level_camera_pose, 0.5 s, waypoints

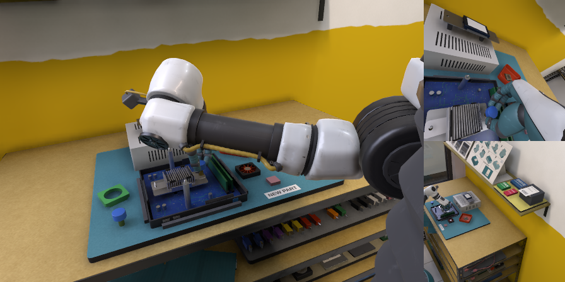R -47 288 507, -1 100 0, 31 0 95, 17, tips 15 30 124, 23 63 125, 6 62 125, -10 43 56, -22 42 51. Base. Camera 356, -3 42 91, 100 7 0
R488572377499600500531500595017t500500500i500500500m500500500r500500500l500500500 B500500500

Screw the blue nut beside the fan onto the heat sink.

R488572377500600500574500568002t502514496i500495499m500495498
